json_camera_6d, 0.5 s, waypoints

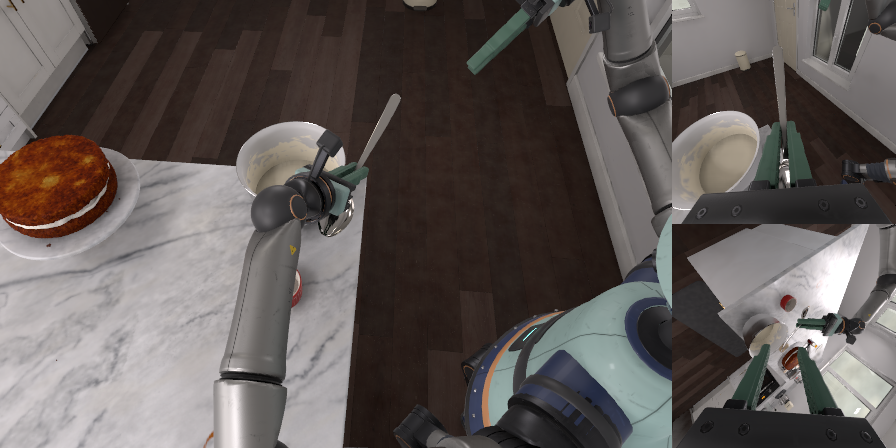R 221 -252 660, -68 63 38, -32 21 -92, 40. L 35 -88 699, 46 -33 83, 85 43 -30, 8. Camera 791, -3 -55 -84
{"right": {"position": [0.221, -0.252, 0.660], "rotation": [0.657, 0.751, -0.061, -0.323, 0.208, -0.923], "gripper": 0.040}, "left": {"position": [0.035, -0.088, 0.699], "rotation": [0.252, -0.844, -0.474, 0.852, 0.425, -0.304], "gripper": 0.008}}

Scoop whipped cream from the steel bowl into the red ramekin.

{"right": {"position": [0.221, -0.252, 0.659], "rotation": [0.658, 0.751, -0.061, -0.323, 0.208, -0.923], "gripper": 0.040}, "left": {"position": [0.084, -0.125, 0.720], "rotation": [0.409, -0.478, -0.778, 0.674, 0.732, -0.096], "gripper": 0.000}}
